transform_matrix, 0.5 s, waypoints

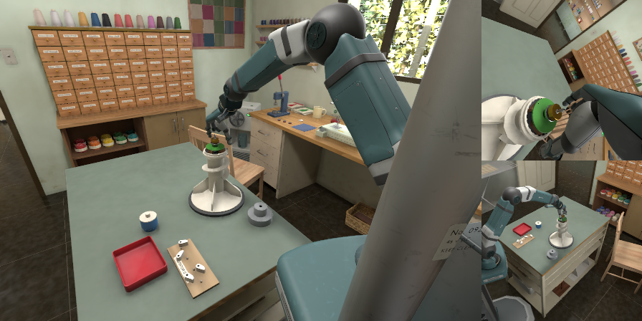R 676 256 282, 16 -19 -97, 76 65 0, 58, tips 15 -1 124, 16 100 125, 6 44 70. Base. Camera -176 328 635, 87 -16 -46, -17 -99 2
matrix: -0.632 0.758 0.161 0.676 0.734 0.653 -0.189 0.256 -0.249 -0.002 -0.969 0.282; gripper: 0.058; thumb: 0.015 -0.001 0.124; index: 0.016 0.100 0.125; middle: 0.006 0.044 0.070
base: 0.000 0.000 0.000

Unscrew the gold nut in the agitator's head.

matrix: -0.408 0.913 0.020 0.658 0.912 0.408 -0.045 0.237 -0.049 0.000 -0.999 0.282; thumb: 0.015 -0.003 0.124; index: 0.015 0.095 0.125; middle: 0.006 0.044 0.074
